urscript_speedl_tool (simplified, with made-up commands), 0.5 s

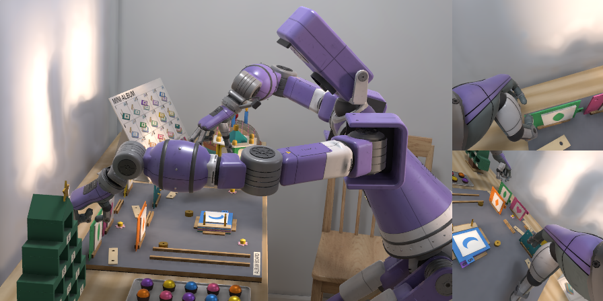R -9 591 1961, 0 100 0, -93 0 -37, 96, tips 15 -12 123, 24 106 124, 7 107 126, -10 40 66. L -288 656 1537, 1 95 31, 100 -4 8, 14, tips 17 -26 106, 17 -67 108, 7 -43 74, -10 -41 66. Base. Camera 763, 2 28 96, 100 -6 0

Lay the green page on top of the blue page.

right: speedl(in_tool([0.000, 0.000, 0.000, 0.00, 0.00, 0.00]), a=5)
right: rq_move(0)
right: set_thumb([0.000, 0.000, 0.000])
right: set_index([0.000, 0.000, 0.000])
right: set_middle([0.000, 0.000, 0.000])
right: set_ring([0.000, 0.000, 0.000])
left: speedl(in_tool([-0.013, -0.001, 0.040, 0.00, 0.00, 0.00]), a=5)
left: rq_move(234)
left: set_thumb([0.000, -0.004, 0.000])
left: set_index([0.001, 0.007, 0.000])
left: set_middle([0.000, 0.000, 0.000])
left: set_ring([0.000, 0.000, 0.000])
set_base([0.000, 0.000, 0.000])
